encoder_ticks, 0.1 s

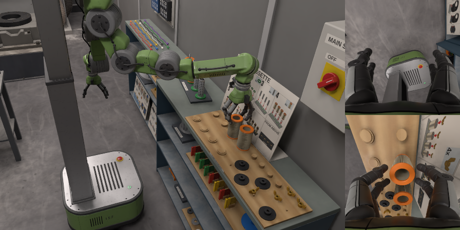R joints 27 26 47 29 135 127 108, 572 -447 870, 0 0 -100, 100 0 0, 61, tips 19 -38 146, 18 39 146, -18 38 146, -18 -39 146. L joints 92 -16 1 92 28 -92 94, 74 432 575, 0 0 -100, 93 -36 0, 126, tips 18 74 147, 18 -74 147, -18 -74 147, -18 74 147. Torso joints 677. Base. Camera -94 -1352 1622, 31 76 -57, 93 -35 3
2353,2342,2579,2382,3580,3497,3272,61,19,-38,146,18,39,146,-18,38,146,-18,-39,146,3096,1871,2054,3097,2364,998,3119,126,18,74,147,18,-74,147,-18,-74,147,-18,74,147,677,0,0,2048

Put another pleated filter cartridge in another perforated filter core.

2354,2339,2564,2391,3592,3479,3283,60,19,-39,147,18,39,146,-18,39,147,-18,-39,146,3096,1871,2054,3096,2364,998,3118,126,18,74,147,18,-74,147,-18,-74,147,-18,74,147,677,0,0,2048
